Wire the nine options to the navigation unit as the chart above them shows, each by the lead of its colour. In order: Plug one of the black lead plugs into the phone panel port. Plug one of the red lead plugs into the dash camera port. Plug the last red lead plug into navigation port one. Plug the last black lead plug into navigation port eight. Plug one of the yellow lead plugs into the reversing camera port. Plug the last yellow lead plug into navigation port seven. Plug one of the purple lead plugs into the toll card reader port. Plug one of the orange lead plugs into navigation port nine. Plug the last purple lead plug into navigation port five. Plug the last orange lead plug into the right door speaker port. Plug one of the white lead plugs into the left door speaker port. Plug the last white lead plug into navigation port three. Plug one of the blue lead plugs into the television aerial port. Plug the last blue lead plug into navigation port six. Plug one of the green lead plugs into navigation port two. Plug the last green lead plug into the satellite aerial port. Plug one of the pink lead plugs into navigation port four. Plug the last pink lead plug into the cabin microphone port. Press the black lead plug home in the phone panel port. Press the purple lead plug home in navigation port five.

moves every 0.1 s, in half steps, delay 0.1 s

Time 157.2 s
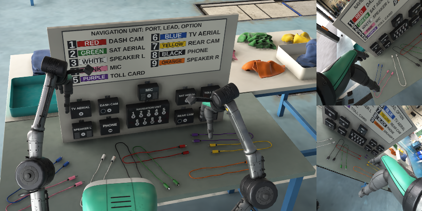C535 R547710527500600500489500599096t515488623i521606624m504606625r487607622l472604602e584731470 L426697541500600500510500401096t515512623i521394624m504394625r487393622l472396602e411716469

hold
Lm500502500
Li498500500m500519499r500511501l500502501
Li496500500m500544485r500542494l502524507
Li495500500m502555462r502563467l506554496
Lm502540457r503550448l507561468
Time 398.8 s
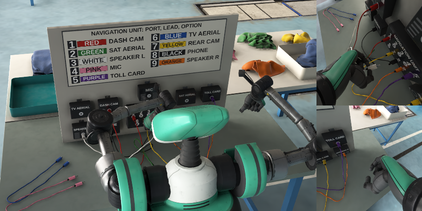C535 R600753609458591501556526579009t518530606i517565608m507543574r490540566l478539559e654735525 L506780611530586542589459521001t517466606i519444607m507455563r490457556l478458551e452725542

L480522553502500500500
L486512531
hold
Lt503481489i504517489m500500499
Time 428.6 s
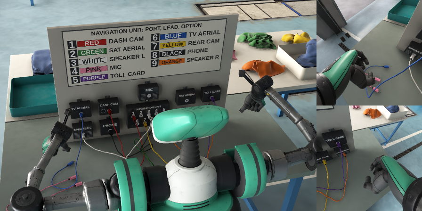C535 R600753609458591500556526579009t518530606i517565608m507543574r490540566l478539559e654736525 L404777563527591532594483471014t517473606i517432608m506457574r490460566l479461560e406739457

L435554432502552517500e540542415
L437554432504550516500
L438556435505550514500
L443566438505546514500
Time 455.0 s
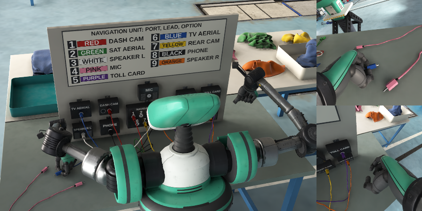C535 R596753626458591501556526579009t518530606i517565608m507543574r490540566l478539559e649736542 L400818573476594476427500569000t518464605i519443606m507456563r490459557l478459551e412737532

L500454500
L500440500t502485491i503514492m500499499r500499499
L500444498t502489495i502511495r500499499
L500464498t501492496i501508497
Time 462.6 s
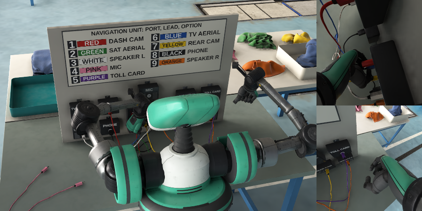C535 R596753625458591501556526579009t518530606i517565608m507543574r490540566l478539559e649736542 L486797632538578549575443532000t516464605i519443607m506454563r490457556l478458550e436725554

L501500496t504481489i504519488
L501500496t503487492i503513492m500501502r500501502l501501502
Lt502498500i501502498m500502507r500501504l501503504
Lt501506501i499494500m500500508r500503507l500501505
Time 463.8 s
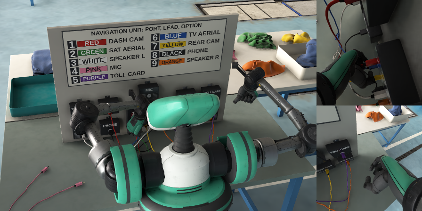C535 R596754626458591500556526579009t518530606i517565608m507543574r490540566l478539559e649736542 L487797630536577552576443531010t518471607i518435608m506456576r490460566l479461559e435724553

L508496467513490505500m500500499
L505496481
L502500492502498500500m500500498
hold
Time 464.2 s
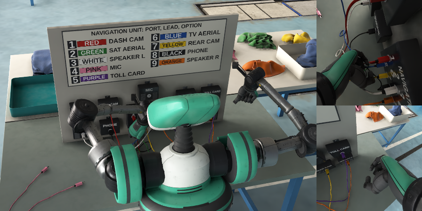C535 R596754625458591500556526579009t518530606i517565608m507543574r490540566l478539559e649736542 L488796624531574560576443531010t518471606i518435608m506456575r490460566l479461559e434720551

hold
L496472491500500502500t500501500i500499500
L495444480499500506500
L497424470496498507500
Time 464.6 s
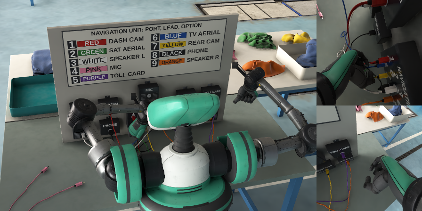C535 R596754626458591500556526579009t518530606i517565608m507543574r490540566l478539559e649736542 L487792623530574560576443531011t518471606i518435608m506456574r490460566l479461559e434719551

L502422459496496507500
L512440435494486509500
L526464412491476512500
L539490394488468514500e539468510
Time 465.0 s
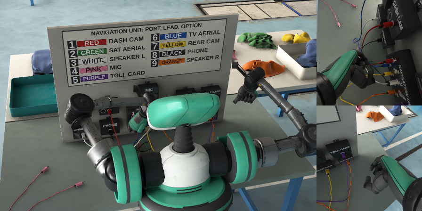C535 R596753626458591500556526579009t518530606i517565608m507543574r490540566l478539559e649736542 L488779612521578559577449539011t518472606i518434608m506456574r490460566l479461559e432711547

L545504388488462514500
L546512392487456511500
L543512404485452509500
L535510426486448507500
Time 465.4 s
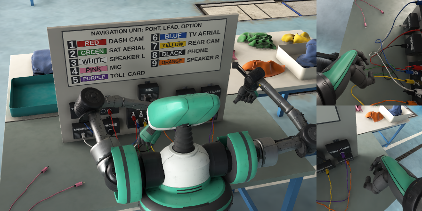C535 R596753626458591500556526579009t518530606i517565608m507543574r490540566l478539559e649736542 L496780590498583555566460563011t518472606i518434608m506456574r490460566l479461559e441706550

L525506451488446505500
L517504475491446502500
L512502493492446500500
L508502500494446500500
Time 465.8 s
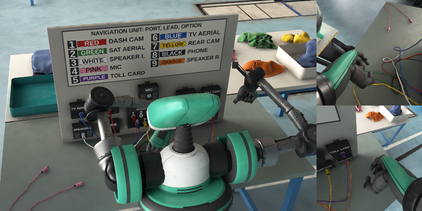C535 R596753626458591501556526579009t518530606i517565608m507543574r490540566l478539559e649736542 L500781580476587544538467586011t518472606i518434608m506456574r490460566l479461559e450708554

L505500503494446500500e513508507
L505500503494446500500
L505500505494446499500
L505500505495446497500
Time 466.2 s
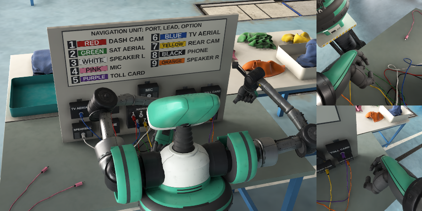C535 R596753626458591501556526579009t518530606i517565608m507543574r490540566l478539559e649736542 L501781580463588529506471595011t518472606i518434608m506456574r490460566l479461559e452710556

L505500505497446497500
L503500505497446497500
L503500505495446497500
L503500505495446497500
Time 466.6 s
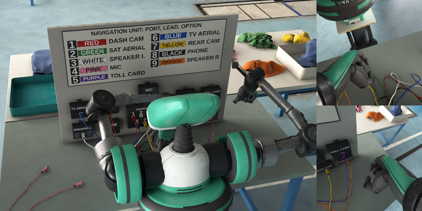C535 R596754626458591500556526579009t518530606i517565608m507543574r490540566l478539559e649736542 L502781581456590507463475590011t518472606i518434608m506456574r490460566l479461559e451713557

L503500505497448497500
L501500504497448495500
L501500502498446493500
L501500502498446493500
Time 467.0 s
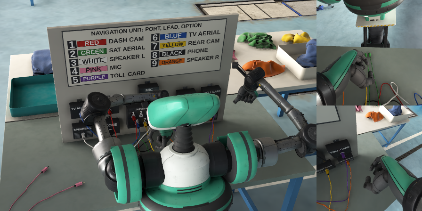C535 R596754626458591500556526579009t518530606i517565608m507543574r490540566l478539559e649736542 L503781581460591487431479569011t518472606i518434608m506456574r490460566l479461559e446715556

L501502502498446493500e463498482
L502504500498446493500
L502504500498446491500
L502502499501446490500
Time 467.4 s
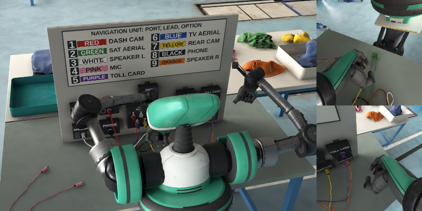C535 R596754626458591500556526579009t518530606i517565608m507543574r490540566l478539559e649736542 L504782581473592472408484537011t518472606i518434608m506456574r490460566l479461559e438715552

L503504497501446490500
L503504497502448490500
L505506497502448490500
L505506497502446490500
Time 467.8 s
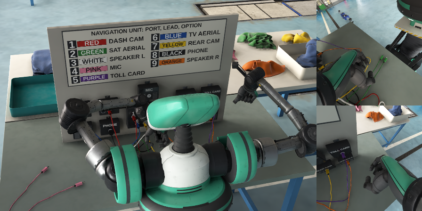C535 R596753626458591500556526579009t518530606i517565608m507543574r490540566l478539559e649736542 L505783580492594466400491499011t518472606i518434608m506456574r490460566l479461559e428715545

L503504495504446491500
L503504495504448493500
L503504495504452493500
L503504497505462495500
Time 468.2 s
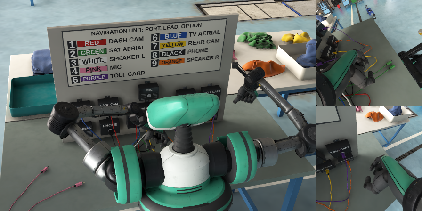C535 R596753626458591500556526579009t518530606i517565608m507543574r490540566l478539559e649736542 L507784580510594468408497461011t518472606i518434608m506456574r490460566l479461559e420713536

L503502497505474497500
L502500499502486499500
hold
hold
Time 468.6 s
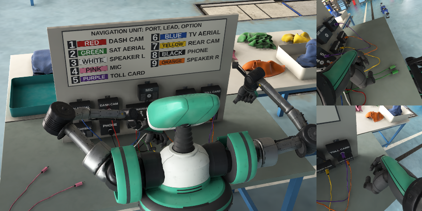C535 R596753626458591500556526579009t518530606i517565608m507543574r490540566l478539559e649736542 L508785579517595473416500446011t518472606i518434608m506456574r490460566l479461559e417710531

B499500500
B491500500
B476500500
B464500500
B462500500
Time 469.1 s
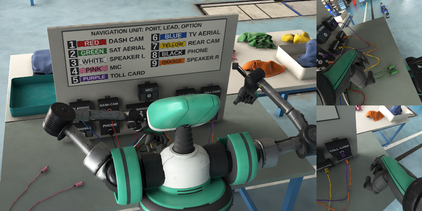C535 R597754623458591500556526578009t518530606i517565608m507543574r490540566l478539559e650736537 L508786577517594472416500446011t518472606i518434608m506456574r490460566l479461559e419710527

B471500500
B486500500
hold
hold
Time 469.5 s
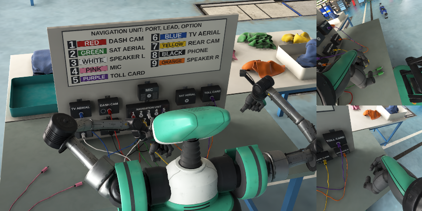C535 R601752608458591501556525579009t518530606i517565608m507543574r490540566l478539559e653736526 L512784562517595474416500446011t518472606i518434608m506456574r490460566l479461559e422710515

hold
hold
hold
hold
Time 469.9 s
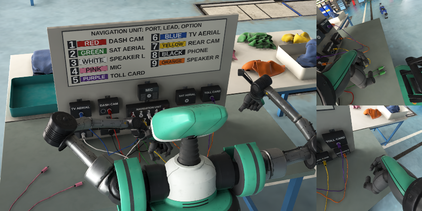C535 R600753610458591500556526579009t518530606i517565608m507543574r490540566l478539559e653736526 L512785564517595473416500446011t518472606i518434608m506456574r490460566l479461559e421710516

hold
hold
hold
L500502498
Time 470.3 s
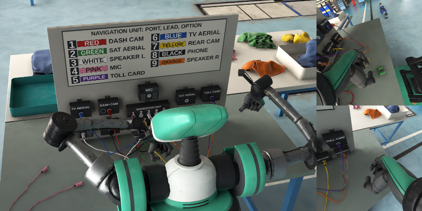C535 R600754610458591500556526579009t518530606i517565608m507543574r490540566l478539559e653736526 L512785564517595472416500446011t518472606i518434608m506456574r490460566l479461559e421710515

L500520498
L500542500
L500560500
L498570500
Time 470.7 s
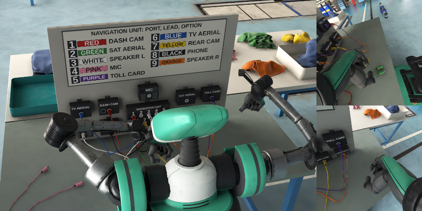C535 R600753610458591501556526579009t518530606i517565608m507543574r490540566l478539559e653736526 L512789564517595472416500446011t518472606i518434608m506456574r490460566l479461559e422711517

L499574498
L500570498
L500558498
L500542498
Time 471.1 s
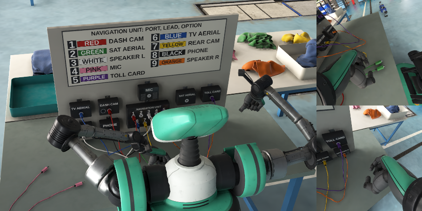C535 R600753610458591501556526579009t518530606i517565608m507543574r490540566l478539559e653736526 L512804564517595472416500446011t518472606i518434608m506456574r490460566l479461559e423718522

L498522500
hold
L500500500
hold
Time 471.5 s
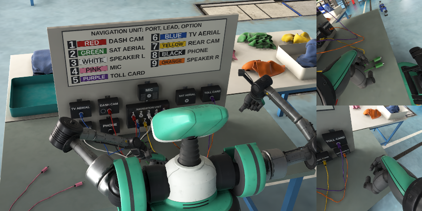C535 R600753610458591500556526579009t518530606i517565608m507543574r490540566l478539559e653736526 L511810564517595473416500446011t518472606i518434608m506456574r490460566l479461559e424721524

L500498498t499503500i499497500
L500492494496500507500t499508501i499492499
L497486487493500513500t498512502i498487501
L498482483490500516500t497515509i498484509
L498484483490502516500t498515514i498485516
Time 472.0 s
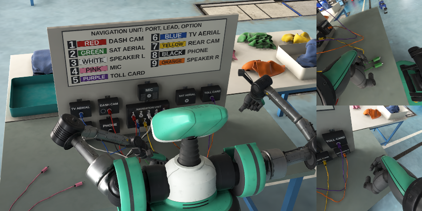C535 R600753610458591500556526579009t518530606i517565608m507543574r490540566l478539559e653736526 L511809562513595470416495446023t516479608i516427608m506456574r490460566l479461559e426717524

L500484484490502516500t500512513
L500486485490502516500i500496506
L498490491
L499496498t500500501
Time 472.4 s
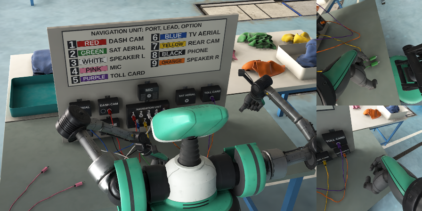C535 R600754610458591500556526579009t518530606i517565608m507543574r490540566l478539559e653736526 L510806558502593463417481448047t515496623i514411624m506456574r490460566l479461559e431709526

L500508498
L500518500
L500524500
L498522500
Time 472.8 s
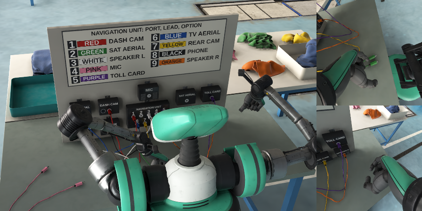C535 R600753610458591500556526579009t518530606i517565608m507543574r490540566l478539559e653736526 L510807558501593462417480449047t515495624i515411624m506456574r490460566l479461559e432709527

L491518494
L483512487
L473504483
L468500480
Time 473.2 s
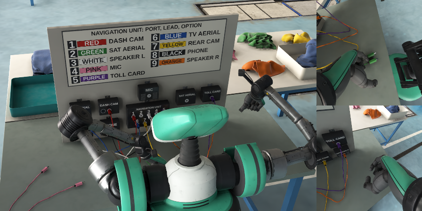C535 R600754610458591500556526579009t518530606i517565608m507543574r490540566l478539559e653736526 L509811557501593463417480448047t515496624i515410624m506456574r490460566l479461559e431711527

L473490483
L484480490t500499498i500504496
L499478504503500495500t500495492i500509487
L508486517507500489500t500489484i501511485
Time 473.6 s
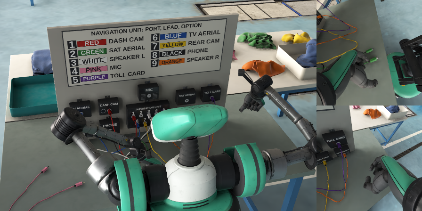C535 R600753610458591500556526579009t518530606i517565608m507543574r490540566l478539559e653736526 L503809554501593463417480448046t515495623i515412623m506456574r490460566l479461559e427709522

L509498523508500485500t501489486i502510489
L508510525508500484500t501489491i502510496
L511514523511500482500t501490497i501509499
L509512521510500484500t501495499
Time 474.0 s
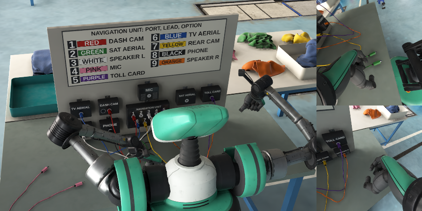C535 R600754610458591500556526579009t518530606i517565608m507543574r490540566l478539559e653736526 L506808558510594468415491448026t516482608i517426608m506456574r490460566l479461559e423715521

L505506512507500489500i500505499
L501502504i500503500
hold
Lt500496500
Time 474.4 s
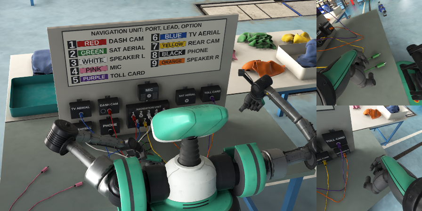C535 R600753610458591500556526579009t518530606i517565608m507543574r490540566l478539559e653736526 L507810561517595472415500448017t517477607i517434608m506456574r490460566l479461559e421721520

Lt500498500
Lt500497499i501503499m500500499r500500499
L500502500t500498500i500500499m500500501r499500500
L506518500t500498500i500499500m500500501
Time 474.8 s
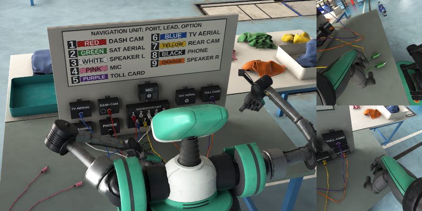C535 R600754610458591500556526579009t518530606i517565608m507543574r490540566l478539559e653736526 L507810561517595472415500448014t517474606i517435608m506456574r490460566l479461559e421721520

L514534501
L515536498
L510528492500500502500r501500500
L511516482
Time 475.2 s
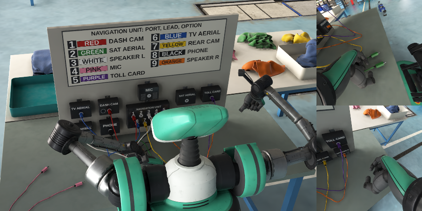C535 R600754610458591500556526579009t518530606i517565608m507543574r490540566l478539559e653736526 L509815561517594472415500448012t517472606i517434608m506456575r489460566l479461559e423723523

L514506477
L512506476
L512508478
L508508485
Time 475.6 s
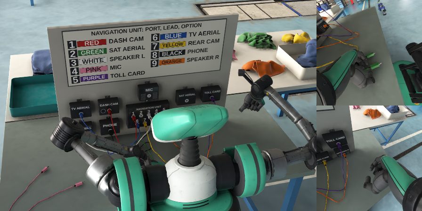C535 R600753610458591501556526579009t518530606i517565608m507543574r490540566l478539559e653736526 L512817558517595472415500447011t517471606i518434607m506456575r490460566l479461559e425722525

Lt500496501i500504501
hold
Li500504501
L499508496t500498501i500504501
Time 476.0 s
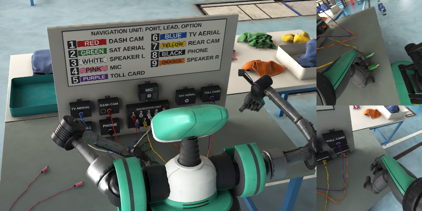C535 R600754610458591500556526579009t518530606i517565608m507543574r490540566l478539559e653736526 L513817556517595473415500447007t517469606i518437607m506456575r490460566l479461559e426721526

Lt500498501i500504501
Li500504501
Lt500499499i500502499m500500499
Lt501491495i502509495m500500497r500500498l500500498
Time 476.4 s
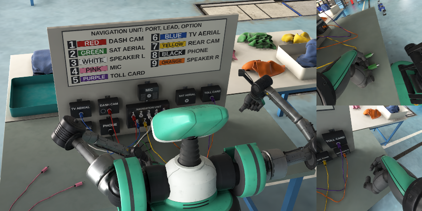C535 R600754610458591501556526579009t518530606i517565608m507543574r490540566l478539559e653736526 L513817556517595473415500447004t518467606i518440608m506456575r490460566l479461559e426721526

Lt502484491i503515490r500500497l501500497
Lt502482491i503516491m500500497
Lt502482491i502516491m500500497r500500497l501499497
Li502516492m500500497r500500497
